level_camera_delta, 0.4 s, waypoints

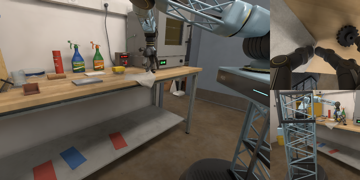R 109 154 1057, -2 99 14, 69 -9 72, 0, tips 0 -15 175, 30 94 176, 0 8 176, -30 95 177. Camera 1053, 0 30 95, 100 0 0

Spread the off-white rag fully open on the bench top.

R522500490497500498500t500509496i500501500m500490496r500500500
